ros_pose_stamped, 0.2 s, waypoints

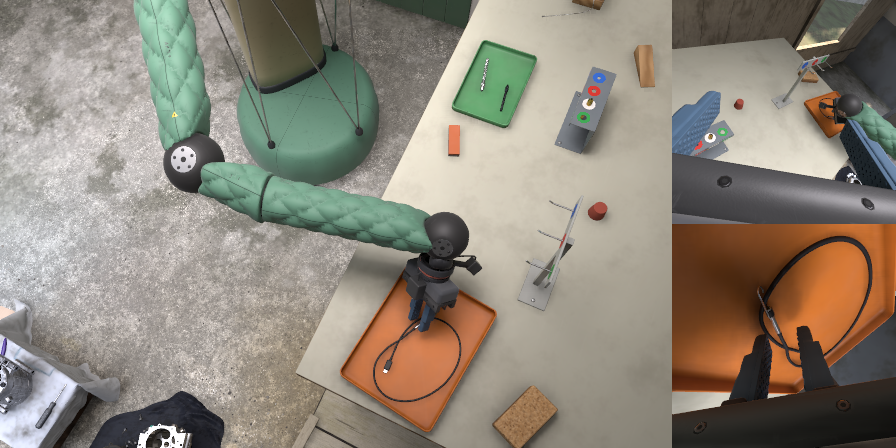R 1012 -132 36, 41 -45 -80, 91 13 39, 25. L 642 367 437, 88 -27 -38, -19 -96 23, 110. Camera 1214 -307 1230, -36 9 -93, 45 89 -9
right_pose: {position: {x: 1.0121, y: -0.1320, z: 0.0357}, orientation: {x: 0.660, y: 0.680, z: -0.019, w: 0.318}}
right_gripper: {position: 0.0247}
left_pose: {position: {x: 0.6416, y: 0.3669, z: 0.4367}, orientation: {x: 0.831, y: -0.020, z: 0.536, w: 0.149}}
left_gripper: {position: 0.1100}

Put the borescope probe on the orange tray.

right_pose: {position: {x: 0.9958, y: -0.1145, z: 0.0972}, orientation: {x: 0.658, y: 0.683, z: -0.018, w: 0.318}}
right_gripper: {position: 0.0430}
left_pose: {position: {x: 0.6416, y: 0.3669, z: 0.4372}, orientation: {x: 0.831, y: -0.020, z: 0.536, w: 0.148}}
